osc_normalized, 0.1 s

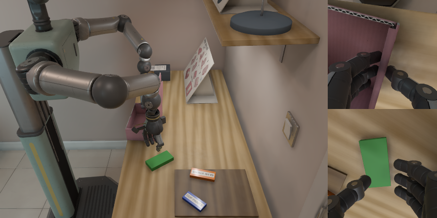R 467 -214 101, 0 -2 -100, -46 89 -2, 34, tips 0 -26 145, 23 25 147, 0 25 147, -23 25 147. L 436 167 55, -1 -17 -99, 4 98 -17, 5, tips 0 12 145, 23 -8 147, 0 -11 147, -23 -24 146. Base. Camera 471 -1100 903, 4 82 -57, 100 -7 -4

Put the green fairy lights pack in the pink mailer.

[0.015, -0.010, -0.012, 0.000, 0.000, 0.000, 0.12, 0.000, -0.022, 0.000, 0.000, 0.023, 0.000, 0.000, 0.023, 0.000, 0.000, 0.022, 0.000, 0.000, 0.000, 0.000, 0.000, 0.000, 0.000, 1.00, 0.000, 0.000, 0.000, 0.000, 0.000, 0.000, 0.000, 0.000, 0.000, 0.000, 0.000, 0.000, 0.000, 0.000, 0.000]
